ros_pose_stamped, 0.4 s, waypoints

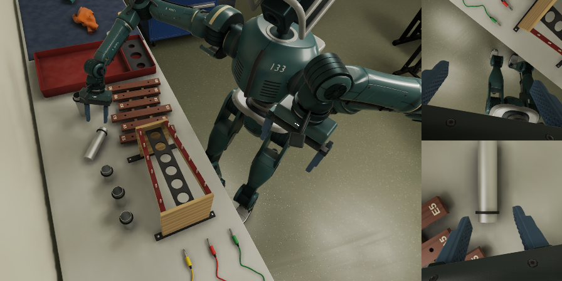R 480 -459 101, 34 19 -92, 66 -75 9, 56. L 401 249 523, 0 0 -100, 0 -100 0, 110. Base. Camera 820 317 1029, -50 -32 -80, -65 76 10
right_pose: {position: {x: 0.4804, y: -0.4589, z: 0.1005}, orientation: {x: -0.914, y: -0.353, z: -0.198, w: 0.030}}
right_gripper: {position: 0.0557}
left_pose: {position: {x: 0.4013, y: 0.2488, z: 0.5228}, orientation: {x: 1.000, y: 0.000, z: 0.000, w: 0.000}}
left_gripper: {position: 0.1100}
base: {forward: 0.0000, left: 0.0000, turn_left: 0.000}

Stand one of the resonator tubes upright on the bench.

right_pose: {position: {x: 0.4818, y: -0.4522, z: 0.0706}, orientation: {x: -0.936, y: -0.242, z: -0.247, w: 0.064}}
